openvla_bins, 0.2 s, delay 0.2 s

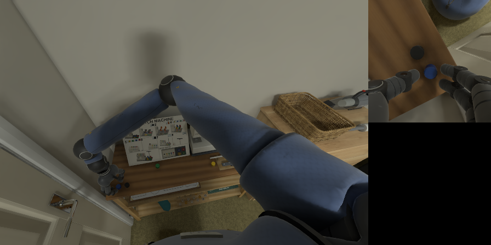R -394 365 813, 0 70 71, -40 65 -64, 36, tips 0 -30 176, 15 29 178, -15 29 178. Base. Camera 876, 0 -70 -71

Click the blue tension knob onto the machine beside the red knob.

128 130 129 128 128 128 60 128 128 128 128 128 128 128 128 128 128 128 128
